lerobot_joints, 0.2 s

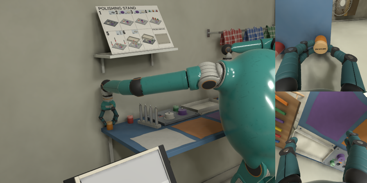R joints 111 69 -80 110 102 -86 -73, 464 -180 181, -1 0 -100, -73 68 1, 126, tips 0 -75 146, 12 74 147, -12 74 147. L joints 64 75 -41 49 -95 77 83, 554 606 44, 15 1 -99, -10 99 0, 31, tips 0 24 145, 12 -24 147, -12 -23 146. Torso joints 430. Base. Camera -974 928 558, 93 -31 -21, -33 -94 -7
{"right_j1.pos": 110.7, "right_j2.pos": 69.5, "right_j3.pos": -79.6, "right_j4.pos": 110.2, "right_j5.pos": 102.3, "right_j6.pos": -85.9, "right_j7.pos": -72.6, "right_grip.pos": 100, "right_thumb_x.pos": 0.0, "right_thumb_y.pos": -74.9, "right_thumb_z.pos": 145.6, "right_index_x.pos": 11.5, "right_index_y.pos": 73.6, "right_index_z.pos": 146.7, "right_middle_x.pos": -11.5, "right_middle_y.pos": 73.6, "right_middle_z.pos": 146.7, "left_j1.pos": 64.4, "left_j2.pos": 75.0, "left_j3.pos": -41.1, "left_j4.pos": 49.0, "left_j5.pos": -95.2, "left_j6.pos": 77.3, "left_j7.pos": 82.8, "left_grip.pos": 24, "left_thumb_x.pos": 0.0, "left_thumb_y.pos": 24.0, "left_thumb_z.pos": 145.4, "left_index_x.pos": 11.5, "left_index_y.pos": -24.0, "left_index_z.pos": 146.5, "left_middle_x.pos": -11.5, "left_middle_y.pos": -23.2, "left_middle_z.pos": 146.4, "t1.pos": 430.3, "forward.pos": 0.0, "left.pos": 0.0, "turn_left.pos": 0.0}

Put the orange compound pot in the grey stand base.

{"right_j1.pos": 110.7, "right_j2.pos": 69.5, "right_j3.pos": -79.6, "right_j4.pos": 110.2, "right_j5.pos": 102.3, "right_j6.pos": -85.9, "right_j7.pos": -72.6, "right_grip.pos": 100, "right_thumb_x.pos": 0.0, "right_thumb_y.pos": -74.9, "right_thumb_z.pos": 145.6, "right_index_x.pos": 11.5, "right_index_y.pos": 73.6, "right_index_z.pos": 146.8, "right_middle_x.pos": -11.5, "right_middle_y.pos": 73.6, "right_middle_z.pos": 146.8, "left_j1.pos": 64.7, "left_j2.pos": 75.4, "left_j3.pos": -41.0, "left_j4.pos": 49.4, "left_j5.pos": -95.1, "left_j6.pos": 77.8, "left_j7.pos": 83.0, "left_grip.pos": 12, "left_thumb_x.pos": 0.0, "left_thumb_y.pos": 17.2, "left_thumb_z.pos": 143.5, "left_index_x.pos": 11.5, "left_index_y.pos": -17.4, "left_index_z.pos": 144.9, "left_middle_x.pos": -11.5, "left_middle_y.pos": -17.6, "left_middle_z.pos": 145.3, "t1.pos": 430.3, "forward.pos": -0.1, "left.pos": -0.3, "turn_left.pos": 0.0}
